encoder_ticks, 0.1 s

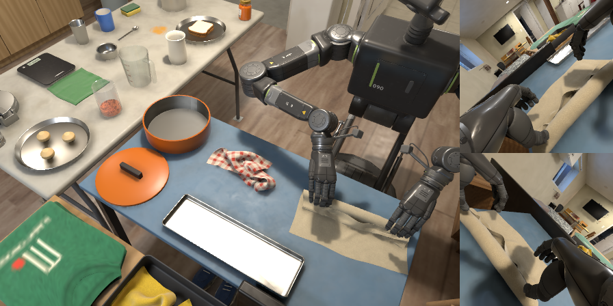R joints 83 39 -79 116 40 -62 56, 530 -39 834, 18 13 -97, 86 46 22, 60, tips 15 9 124, 21 84 125, 4 84 125, -13 84 122, -28 87 109. L joints 84 58 -83 129 34 -67 71, 504 169 834, 22 -8 -97, -96 16 -23, 59, tips 15 -10 124, 21 -84 125, 4 -84 125, -13 -84 122, -27 -87 109. Torso joints 180. Base. Camera 1164 29 1691, -55 -35 -76, -54 84 0
2989,2489,1145,3370,2498,1343,2684,60,15,9,124,21,84,125,4,84,125,-13,84,122,-28,87,109,3002,2712,1109,3516,2436,1290,2857,59,15,-10,124,21,-84,125,4,-84,125,-13,-84,122,-27,-87,109,180,0,0,2048

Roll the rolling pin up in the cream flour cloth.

2951,2555,1151,3427,2451,1442,2656,60,15,9,124,21,84,125,4,84,125,-13,84,122,-28,87,109,2965,2786,1107,3566,2367,1409,2827,60,15,-10,124,21,-85,125,4,-84,125,-13,-84,122,-27,-87,109,180,0,0,2048
